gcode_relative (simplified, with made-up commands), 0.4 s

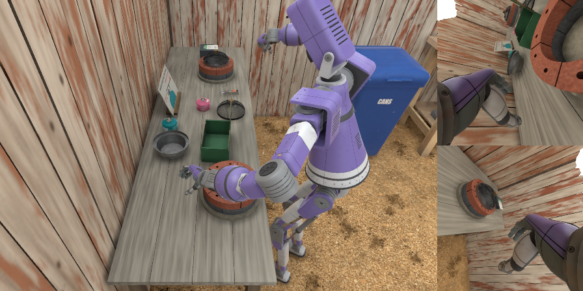R 572 -559 314, -3 -60 -80, 95 -26 16, 62, tips 15 8 124, 21 85 126, 4 85 125, -12 85 122. L 379 450 151, 52 33 -79, -68 71 -15, 62, tips 15 -9 125, 21 -85 126, 4 -85 126, -12 -86 122. Base. Camera -193 1055 1109, 42 -61 -67, -82 -57 1

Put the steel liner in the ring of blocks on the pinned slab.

T1 G91 G1 X0.0 Y0.0 Z0.0 A0.0 B0.0 C0.0 S61.6
T2 G91 G1 X0.0 Y0.0 Z0.0 A0.0 B0.0 C0.0 S61.6
M100 (base) 7.3 4.7 -3.5
